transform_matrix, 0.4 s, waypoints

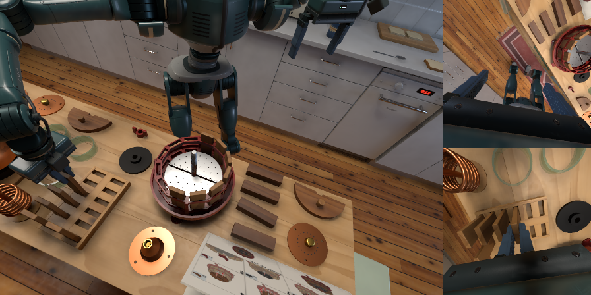R 415 -512 126, 0 -1 -100, -75 66 -1, 11. L 386 157 405, 0 0 -100, 0 -100 0, 110. Base. Camera 784 -262 653, -53 28 -80, 33 94 11
right matrix: -0.658 -0.753 0.003 0.415 -0.753 0.658 -0.014 -0.512 0.009 -0.011 -1.000 0.126; gripper: 0.011
left matrix: 1.000 0.001 0.000 0.386 0.001 -1.000 -0.001 0.157 0.000 0.001 -1.000 0.405; gripper: 0.110
base: 0.000 0.000 0.000

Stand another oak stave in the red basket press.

right matrix: -0.569 -0.822 0.000 0.409 -0.822 0.569 -0.011 -0.462 0.009 -0.006 -1.000 0.194; gripper: 0.000
left matrix: 1.000 0.001 0.000 0.386 0.001 -1.000 -0.001 0.158 0.000 0.001 -1.000 0.405
